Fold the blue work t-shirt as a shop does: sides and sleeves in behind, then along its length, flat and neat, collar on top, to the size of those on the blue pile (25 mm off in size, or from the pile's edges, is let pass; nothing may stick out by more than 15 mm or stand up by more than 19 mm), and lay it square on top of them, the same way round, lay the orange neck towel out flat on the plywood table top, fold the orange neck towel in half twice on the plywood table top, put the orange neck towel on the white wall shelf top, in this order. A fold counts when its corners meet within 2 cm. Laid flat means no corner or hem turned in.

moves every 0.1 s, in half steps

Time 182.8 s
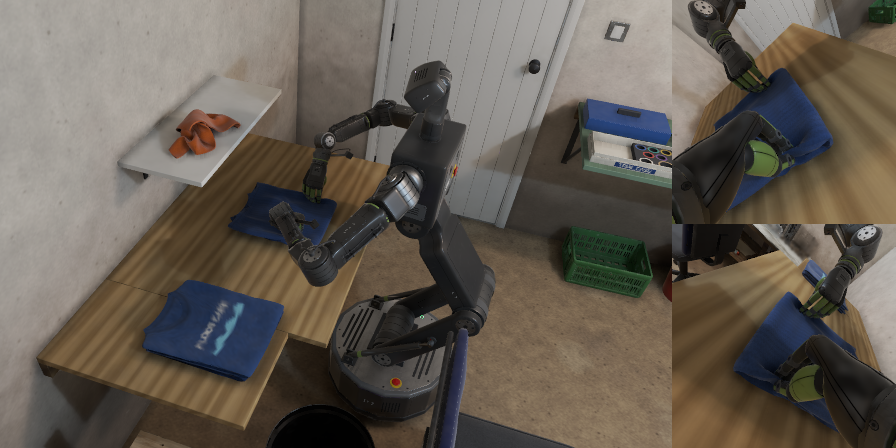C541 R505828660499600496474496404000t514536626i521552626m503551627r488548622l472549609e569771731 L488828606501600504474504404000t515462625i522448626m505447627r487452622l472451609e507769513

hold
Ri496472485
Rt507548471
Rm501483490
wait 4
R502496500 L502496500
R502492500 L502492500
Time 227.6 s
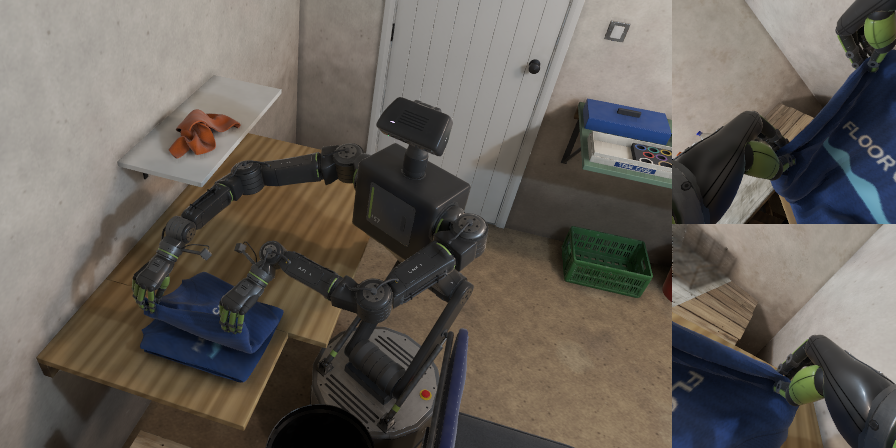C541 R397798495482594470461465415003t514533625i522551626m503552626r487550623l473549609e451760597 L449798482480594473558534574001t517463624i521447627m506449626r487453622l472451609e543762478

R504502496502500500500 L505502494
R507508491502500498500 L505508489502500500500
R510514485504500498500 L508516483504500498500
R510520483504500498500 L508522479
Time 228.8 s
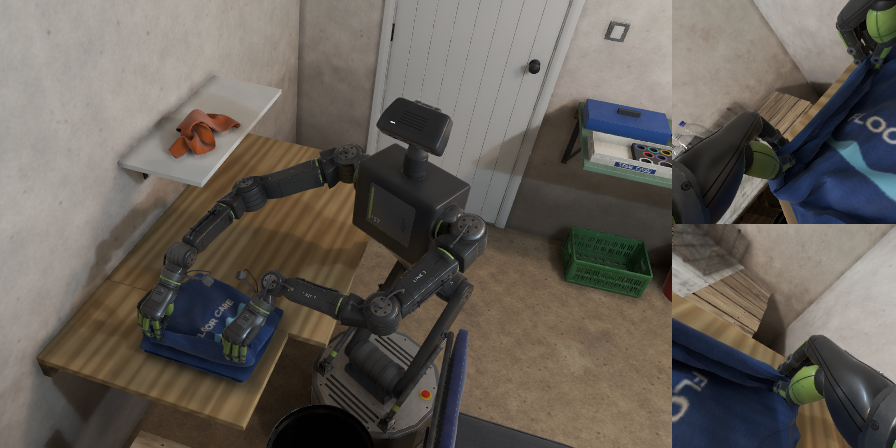C541 R401815485487597480460476411003t514533625i522551626m503552626r487550623l473549609e454765583 L453814471485597481559524577001t517463624i521447627m506449626r487453622l472451609e548768473

R511520491 L509522489
R509512495502502500500 L509514493
R506506499 L506506497
R506500501502500500500
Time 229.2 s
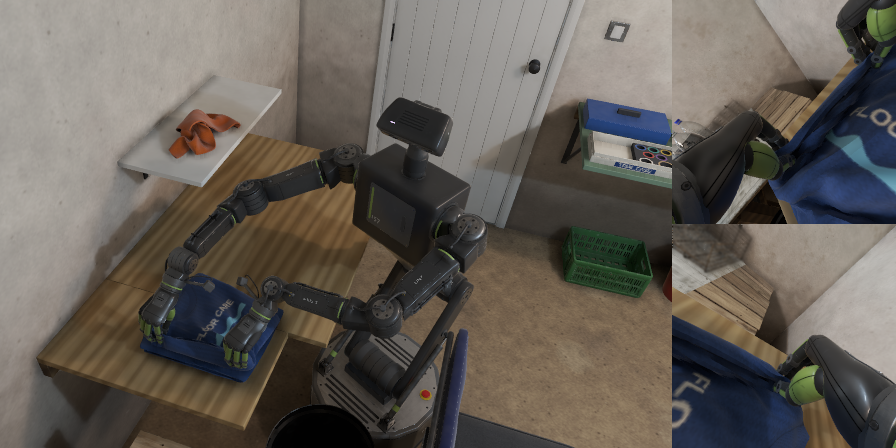C541 R402817483487597481459477411003t514533625i522551626m503552626r487550622l473549609e455766580 L454817469485597482560523577001t517463624i521447627m506449626r487453622l472451609e550770473

R504498500
hold
hold
R502498498t507547474 L502498498t504456475
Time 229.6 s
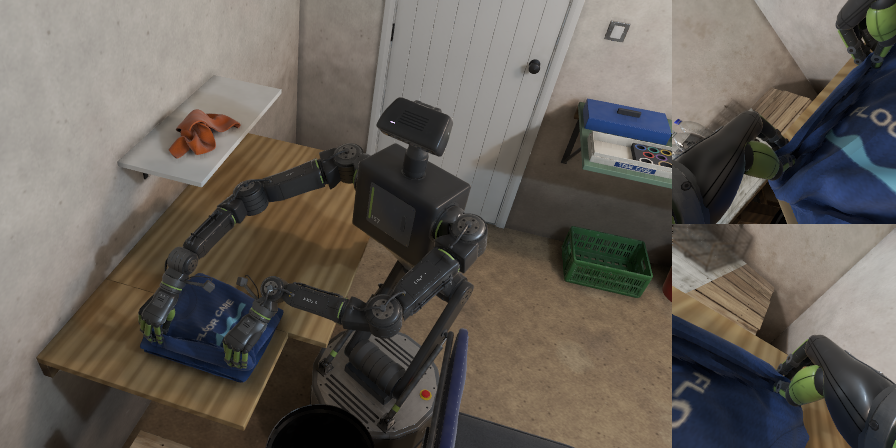C541 R402818483487597481460478411003t514533625i522551626m503552626r487550622l473549609e455766580 L454817469485597482560523577001t517463624i521447627m506449626r487453622l472451609e550770473

R502498496t505536483i497483491m502493495r500503500l498505501 L500498496t502468484i498519491m499507495r500494500l499494501
R503496494t502511496i499503499m501507499r500511500l498515501 L499496494t499493496i500497499m498491499r500487500l498487501
R501496494t501492500i499517500m501516500r500515500l499522500 Lt498512500i500485499m499482499r500479500l499481500
R501496494t501488500i499516499m500515499r501519500l501516499 L500496496t498515500i499485498m500483499r500485500l501483499
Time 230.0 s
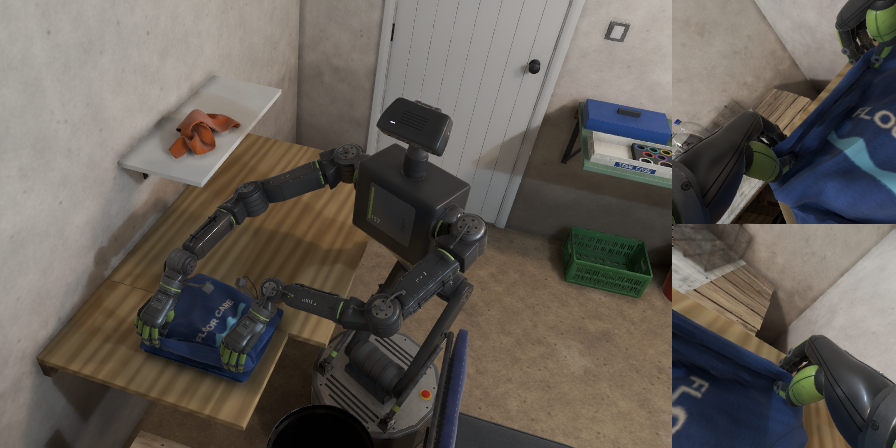C541 R401818482487597482460478411015t515532624i522561626m504563626r487562623l471566610e455766578 L453817468485597482560523577014t516466623i521438626m504437625r487437622l471436610e549770473

R503494494t501485500i498517498m500515499r501512499 L499496494t498518501i499484498m500487500r501490499
R502494496t500489499i499508499m500506499l501504499 L498494496t499513500i500493500m500495500r500495500l501494500
R500494496t500493499i499502500m500501500r500501499 L498496496i500499501m500499500
R500494496 L498496496m500501500r500498500
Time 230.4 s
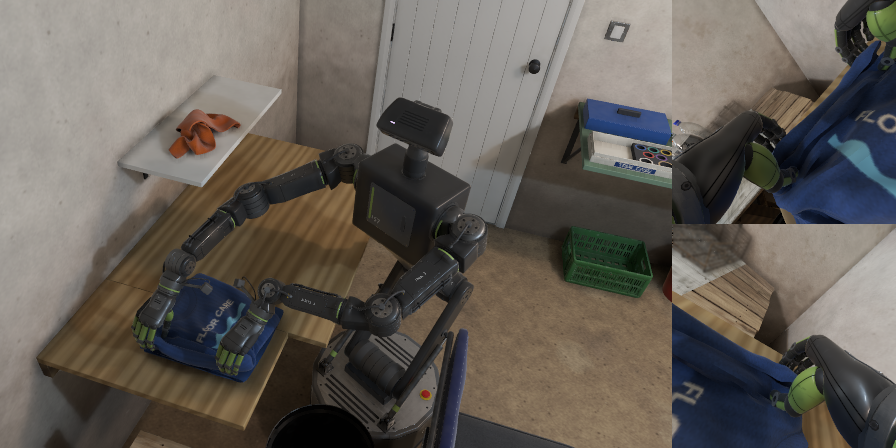C541 R401817481487597481460478411037t515519623i521572625m504571625r488571622l472572609e456766576 L452816467485597482560523577038t515481624i521428626m504429625r487430622l472427610e549769473

R502496496t501509499i500499500m500500501r500498500l500499500 L500496496t500493500i500500499r500502500l500503500
R502496498t501522496i500494499m500498499 Lt501483498i500503499m500503499
Rt503533491i500488497m500494498 Lt502475495i500507498m500505499
Rt502528491i500488497r500499500l500499500 Lt502477493i500509498m500505498
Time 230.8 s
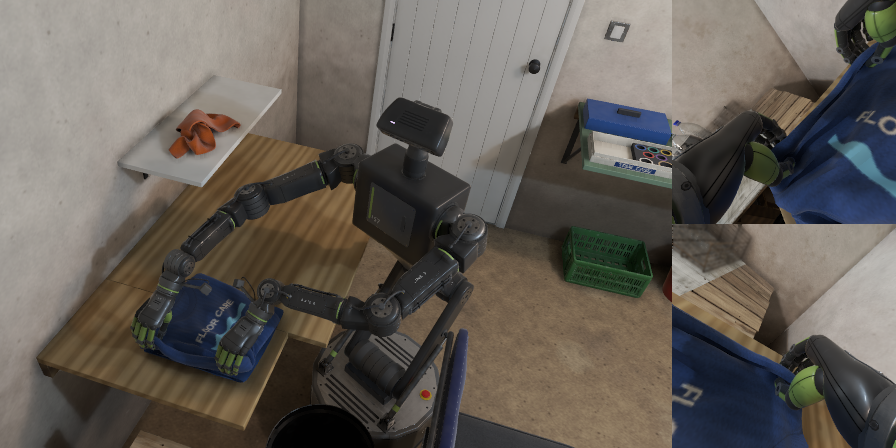C541 R401817480487597482460478411006t517544618i521563623m504567624r488569622l472571609e456766575 L452816467485597482560523577014t516462621i521434624m504432624r487432622l472430610e549769473

Rt501512496i500493498m500495499r500497500l500496500 Lt501489497i500505499m500504499r500503500l500502500
Rt500499502i500499500m500498500r500495500l500495500 Lt500501501i500501500m500502500r500504500l500504500
Rt499495503i500500501m500499501r500495500l501495500 Lt499508504i500498501m500500501
Rt499493504i500501501m500500501 Lt499508503i500498501m500500501r500503500l500503500
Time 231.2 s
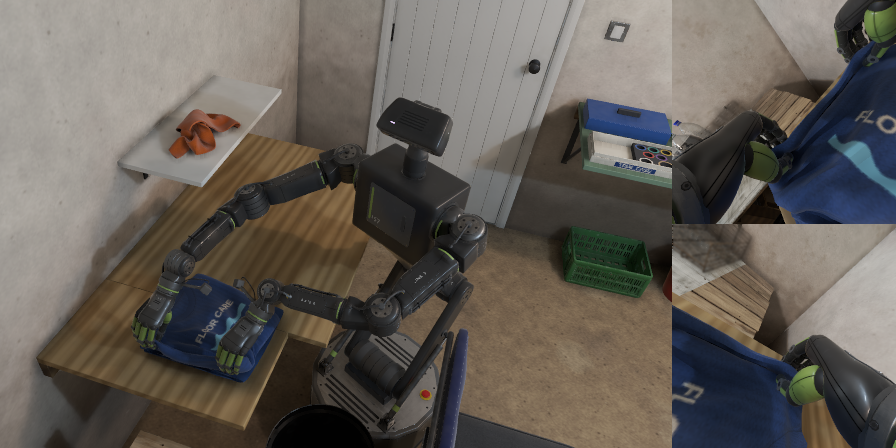C541 R401817480487597481460478411006t516543620i521563624m504565624r488564622l472566609e456766575 L452816466485597482560523577010t516461621i521435624m504435624r487436622l472434610e549769473

Rt499493503r500497500l500497500 Lt499507503i500498501
Rt499494503 Lr500502500l500502500
Rt500495502i500501501r500498500 Lt500504501
Rt500496501l500499500
Rr500499500 Li500499500r500501500
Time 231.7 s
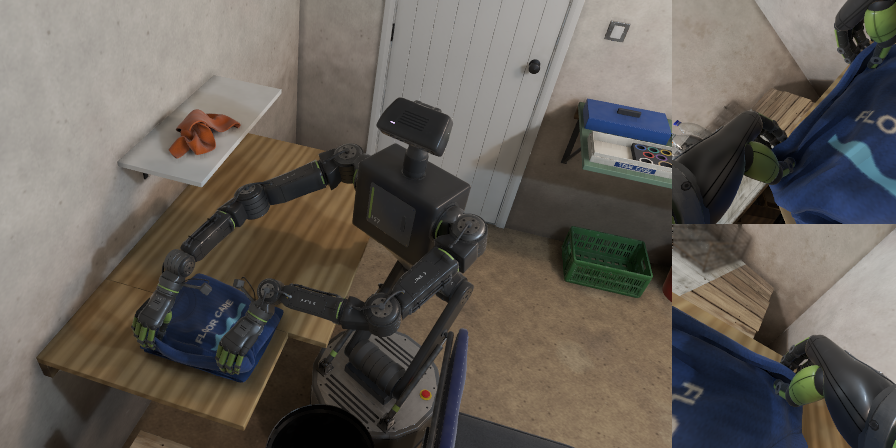C541 R401817480487597481460478411015t515535623i521565625m504565624r488561622l472563609e456766575 L452816466485597482560523577018t515467623i521434625m504435625r487438622l472436610e549769473

Rr500499500l500499500 Lt500501501
L502496500
R504488500t500496501i500502500m500501501r500502500l500502501 L502490498t500503501i500498501m500498501r500497500l500498500
R504480500t500490501i500506500m500506501r500509500l500509501 L502480498t500508501i500495501m500494501r500492500l500492500
R504470500t500486501i500509500m500508501r500513500l500512500 L502472496t500512500i500494500m500491500r500489500l500490500
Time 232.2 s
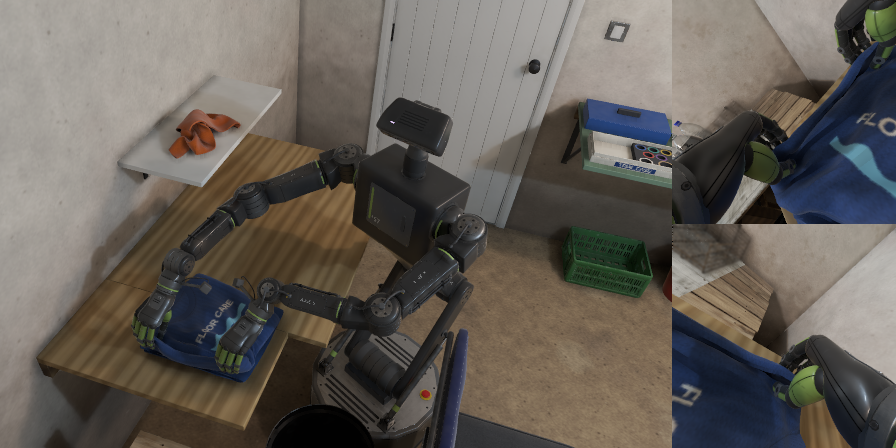C541 R400815480487597481460478411021t515531624i521567625m504567625r488564622l472566610e456765575 L452815466485597482560523577023t515470625i521431626m504433625r487435622l472434610e549768473

R506462501t500488500m500508500r500511500l501510500 L502464498t500510500i500495500m500493500r500490500l501490500
R506460503m500504500l501506499 L504462500
R505464507 L504462504
R509466513 L505464509500500498500
